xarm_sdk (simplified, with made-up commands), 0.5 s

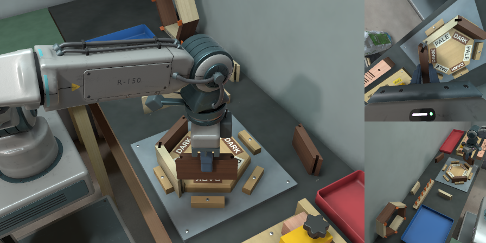R 364 -351 121, 0 0 -100, 56 83 0, 17. Camera 117 -742 654, 34 65 -68, 86 -51 -7
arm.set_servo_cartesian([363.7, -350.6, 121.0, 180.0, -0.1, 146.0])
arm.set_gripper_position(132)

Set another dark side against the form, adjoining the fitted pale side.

arm.set_servo_cartesian([365.9, -347.3, 71.1, 180.0, -0.1, 146.0])
arm.set_gripper_position(3)
